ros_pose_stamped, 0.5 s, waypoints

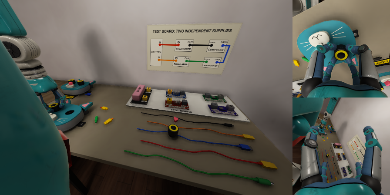R 288 -111 454, 1 98 -18, 99 -3 -11, 126, tips 0 -73 123, 72 0 123, 0 72 123, -72 0 123. L 96 569 67, 0 1 -100, -85 52 1, 34, tips 0 24 123, 24 0 124, 0 -23 124, -24 0 123. Base. Head 46 31. Camera 138 65 309, 60 61 -52, 72 -70 0
right_pose: {position: {x: 0.2881, y: -0.1113, z: 0.4535}, orientation: {x: -0.577, y: -0.509, z: -0.430, w: 0.473}}
right_gripper: {position: 0.1261}
right_thumb: {thumb_x: 0.0000, thumb_y: -0.0726, thumb_z: 0.1232}
right_index: {index_x: 0.0724, index_y: 0.0000, index_z: 0.1233}
right_middle: {middle_x: 0.0000, middle_y: 0.0724, middle_z: 0.1233}
right_ring: {ring_x: -0.0724, ring_y: 0.0000, ring_z: 0.1233}
left_pose: {position: {x: 0.0960, y: 0.5691, z: 0.0671}, orientation: {x: -0.489, y: 0.872, z: 0.004, w: 0.002}}
left_gripper: {position: 0.0337}
left_thumb: {thumb_x: 0.0000, thumb_y: 0.0240, thumb_z: 0.1234}
left_index: {index_x: 0.0243, index_y: 0.0000, index_z: 0.1236}
left_middle: {middle_x: 0.0000, middle_y: -0.0231, middle_z: 0.1239}
left_ring: {ring_x: -0.0235, ring_y: 0.0000, ring_z: 0.1233}
base: {forward: 0.0000, left: 0.0000, turn_left: 0.000}
head: {pan: 0.799, tilt: 0.546}

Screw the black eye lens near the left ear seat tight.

right_pose: {position: {x: 0.2882, y: -0.1114, z: 0.4534}, orientation: {x: -0.577, y: -0.509, z: -0.430, w: 0.473}}
left_pose: {position: {x: 0.0956, y: 0.5691, z: 0.0670}, orientation: {x: -0.105, y: 0.994, z: 0.005, w: -0.002}}
left_gripper: {position: 0.0162}
left_thumb: {thumb_x: 0.0000, thumb_y: 0.0093, thumb_z: 0.1170}
left_index: {index_x: 0.0032, index_y: 0.0000, index_z: 0.1138}
left_middle: {middle_x: 0.0000, middle_y: -0.0016, middle_z: 0.1137}
left_ring: {ring_x: -0.0039, ring_y: 0.0000, ring_z: 0.1144}
head: {pan: 0.801, tilt: 0.546}
